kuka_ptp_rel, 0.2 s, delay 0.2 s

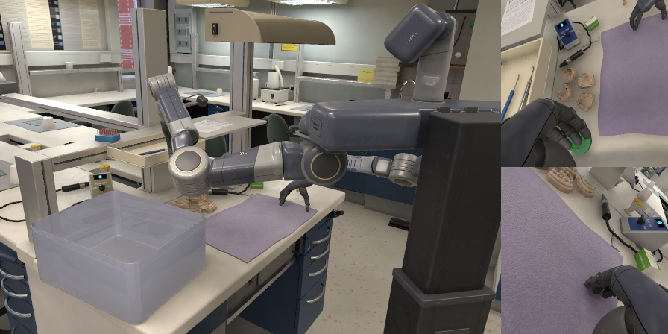R joints -7 66 -63 27 74 -45 -29, 656 77 17, 1 1 -100, 62 79 2, 96, tips 15 -9 123, 21 106 124, 4 106 125, -13 107 122, -28 104 102. L joints 79 85 -53 68 85 -104 -27, 414 527 298, -26 0 -96, -93 27 25, 39, tips 15 -20 124, 21 -74 125, 4 -74 126, -13 -75 122, -27 -76 109. Torso joints 630. Camera -704 531 650, 93 -18 -31, -18 -98 3

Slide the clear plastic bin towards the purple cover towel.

R: PTP_REL {A1 -0.01, A2 -0.01, A3 0.02, A4 -0.05, A5 0.04, A6 0.01, A7 -0.07}
L: PTP_REL {A1 -0.13, A2 -1.34, A3 -3.33, A4 -3.84, A5 0.70, A6 -0.99, A7 -10.42}
